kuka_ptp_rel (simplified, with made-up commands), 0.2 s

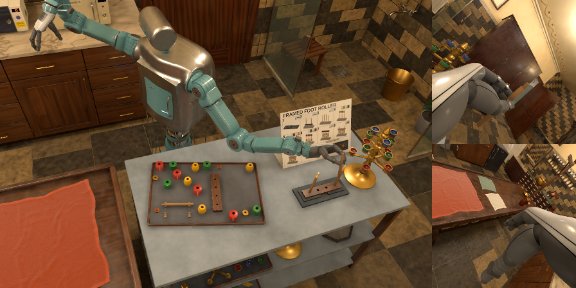R joints 123 58 -55 93 84 -115 31, 445 -363 1314, 0 0 -100, 100 0 0, 96, tips 15 -12 123, 21 106 124, 4 106 125. L joints 6 44 97 80 -23 -23 106, 15 930 1173, 39 91 14, 92 -37 -13, 7, tips 15 -36 125, 24 -58 125, 7 -58 126. Torso joints 290. Base. Camera 1091 1070 2281, -54 -38 -75, -64 77 7

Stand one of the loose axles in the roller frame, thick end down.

L: PTP_REL {A1 1.94, A2 -2.71, A3 4.36, A4 -0.68, A5 -2.45, A6 1.31, A7 -0.88}
L: GRIP(0.0)
